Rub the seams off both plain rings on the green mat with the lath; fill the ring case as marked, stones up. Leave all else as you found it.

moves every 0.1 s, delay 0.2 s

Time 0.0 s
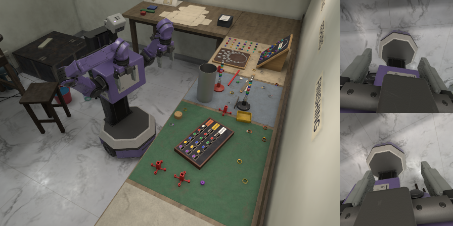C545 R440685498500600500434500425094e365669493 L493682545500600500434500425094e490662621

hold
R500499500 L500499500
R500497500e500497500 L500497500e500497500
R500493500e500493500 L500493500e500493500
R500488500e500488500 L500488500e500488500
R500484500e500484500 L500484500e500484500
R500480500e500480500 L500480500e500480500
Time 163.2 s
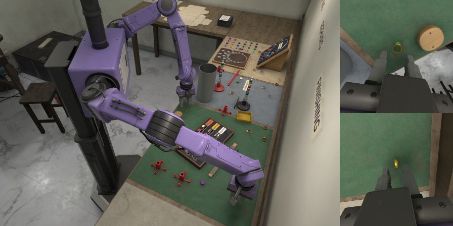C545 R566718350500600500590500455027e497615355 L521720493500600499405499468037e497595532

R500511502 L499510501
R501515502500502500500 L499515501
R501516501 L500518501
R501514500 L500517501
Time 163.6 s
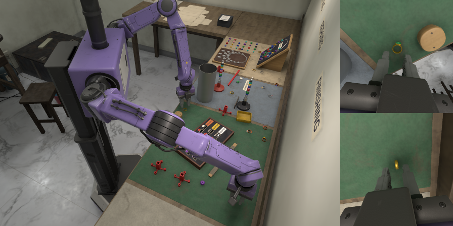C545 R566719350500600500589500454027e497616356 L521722493500600500405500468029e498595530

R500511500 L500513501
L500507500
R499503500 L499504500
hold
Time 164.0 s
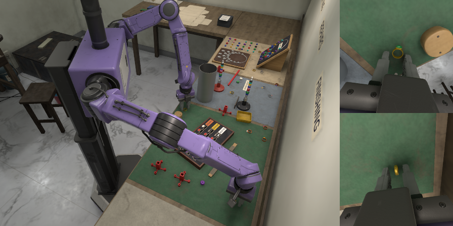C545 R566724350500600500588500453027e499620357 L521727494500600500405500468029e500599528

hold
hold
R500500500500500500474 L500500500500500500471
hold
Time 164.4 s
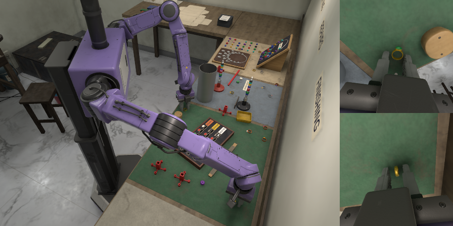C545 R566725350500600500588500453027e499620357 L521728494500600500405500468029e500599527

hold
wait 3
R500496500 L500497500
R500492500 L500492500
R499482500 L500481500
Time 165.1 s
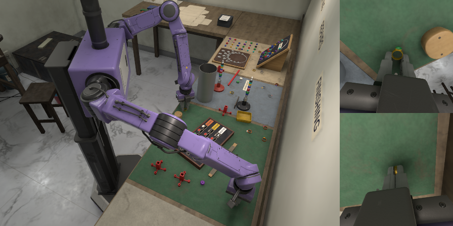C545 R566725350500600500588500453006e499620357 L521728494500600500405500468019e500599527

R498474502 L499472500
R498471511500501500500 L499465500e487478516
R497474523 L499464500e486478517
R495481542500503500500 L500469500e487482515
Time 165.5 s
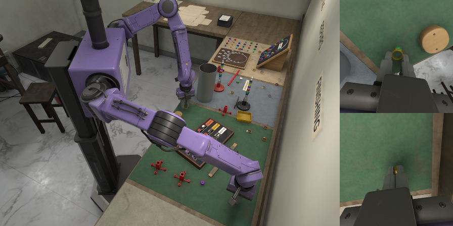C545 R566719351500600500588500453006e498616356 L521722493501600500405501468019e498596529

R493488560500505500500 L500477500
R490493573500506500500e508476525 L500483501
R489494581500507500500e511477533 L500486500
R488495585500507500500e512480538 L500488500
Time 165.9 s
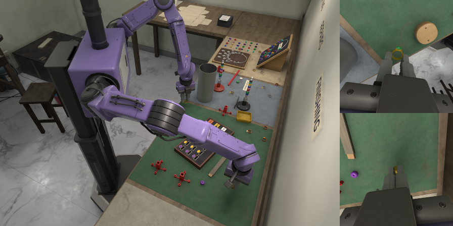C545 R564713365500600500586500450006e497608359 L521712493500600500405501468019e494589534

R488495586500507500500e512482544 L500488500
R487496586501507501500 L500489500
R488495586501507501500 L500489500
R488495587501507500500 L500489500
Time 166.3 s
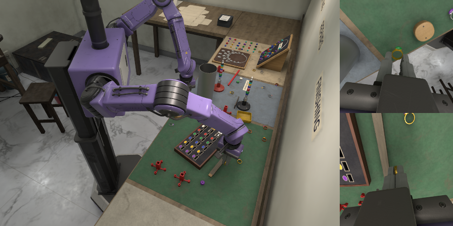C545 R561711393501600499582499443006e501601371 L521708493501600500405501468019e492587535

R488495586500506500500 L500488500
R488495584500506500500 L500488500
R489496578500506500500 L500488500
R490498563501505500500 L500488500
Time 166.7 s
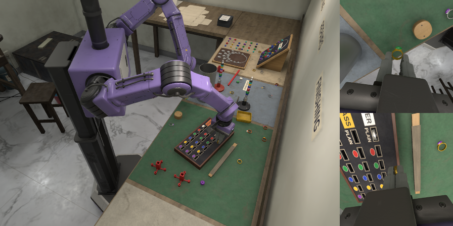C545 R557710422500600500577500437006e504597389 L521704493500600500405501468019e490585537

R493501546501504500500 L500489500
R496507527 L499490500
R498513513 L500491499
R500515504 L500494499
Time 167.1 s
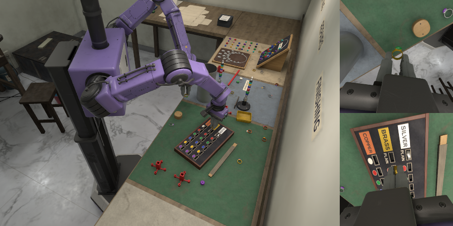C545 R554709442500600500574500432006e505597404 L521700494500600500405501468019e488583538

R500513501 L500497500
hold
hold
hold
